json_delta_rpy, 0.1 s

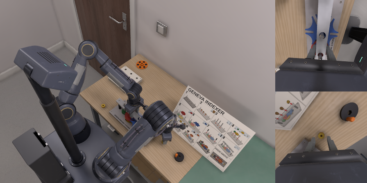R 411 -223 50, 0 0 -100, -64 -77 0, 41. L 380 -2 99, -1 0 -100, -100 -1 1, 34. Base. Camera -132 -559 1292, 43 44 -79, 72 -69 0

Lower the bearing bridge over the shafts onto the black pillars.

{"left": {"position": {"x": -0.6, "y": 0.9, "z": -1.0}, "grip": 0.00}}
